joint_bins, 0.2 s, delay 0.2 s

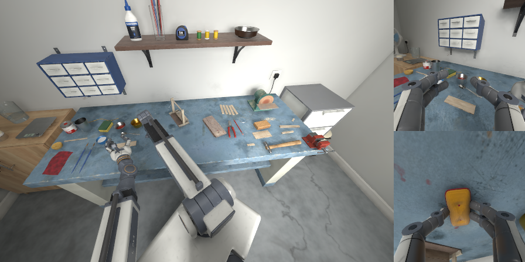R joints 16 86 139 -12 -71 -39, 633 -390 20, 19 -26 -95, 90 42 7, 35, tips 0 -26 146, 12 26 147, -12 26 147. L joints -35 77 19 62 20 31, 632 -153 183, 95 -30 -4, -30 -95 1, 40, tips 0 29 145, 12 -28 147, -12 -28 147. Torso joints 580. Camera 10 -63 750, 41 -53 -74, -79 -61 0

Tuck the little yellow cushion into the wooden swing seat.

128 130 127 128 126 127 61 128 128 128 128 128 128 128 128 128 128 128 128 128 128 128 80 128 128 128 128 128 128 128 128 128 128
